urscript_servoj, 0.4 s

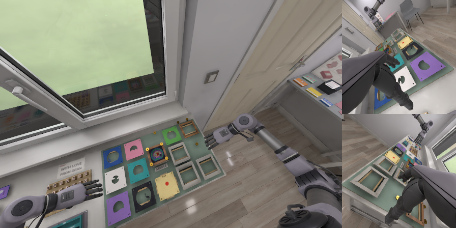R joints -10 56 92 -87 81 86, 328 -370 170, 0 0 -100, 0 100 0, 96, tips 15 -12 123, 26 105 124, 5 106 125, -16 106 122, -40 102 103. L joints -10 56 91 -87 82 85, 328 374 169, 0 0 -100, 0 100 0, 96, tips 15 12 123, 26 -105 124, 5 -106 125, -16 -106 122, -40 -102 103. Torso joints 707. Base. Head -21 58. Camera 224 -25 866, 50 -19 -85, -36 -93 0
servoj([-0.1827, 0.9772, 1.6021, -1.5109, 1.4214, 1.4935]) # right
rq_move(0) # right
set_thumb([0.015, -0.012, 0.123]) # right
set_index([0.026, 0.105, 0.124]) # right
set_middle([0.005, 0.106, 0.125]) # right
set_ring([-0.016, 0.106, 0.122]) # right
set_little([-0.040, 0.102, 0.103]) # right
servoj([-0.1824, 0.9823, 1.5958, -1.5125, 1.4229, 1.4829]) # left
rq_move(0) # left
set_thumb([0.015, 0.012, 0.123]) # left
set_index([0.026, -0.105, 0.124]) # left
set_middle([0.005, -0.106, 0.125]) # left
set_ring([-0.016, -0.106, 0.122]) # left
set_little([-0.040, -0.102, 0.103]) # left
set_torso([0.707])
set_base([0.000, 0.000, 0.0000])
set_head([-0.3723, 1.0084])

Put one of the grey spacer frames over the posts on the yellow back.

servoj([-0.1880, 1.0031, 1.6251, -1.4881, 1.4139, 1.5135]) # right
servoj([-0.1897, 1.0095, 1.6169, -1.4881, 1.4141, 1.4996]) # left
set_torso([0.664])
